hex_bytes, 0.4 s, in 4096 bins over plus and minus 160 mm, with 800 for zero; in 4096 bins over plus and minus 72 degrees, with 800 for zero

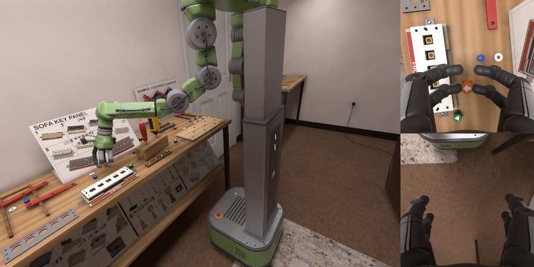R 439 691 1283, 1 100 0, -78 1 62, 126, tips 18 -74 147, 18 74 147, -18 74 147, -18 -74 147. L -493 443 680, -28 93 -25, -68 -1 73, 15, tips 18 17 130, 18 -14 129, -18 -16 130, -18 17 130. Base. Camera 1330, -4 43 90, 100 9 0

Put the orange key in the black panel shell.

8008008008008008000008008008008008008008008008008008008007BB52A7FE843804754E18800800800800800800800800800800800800800800800
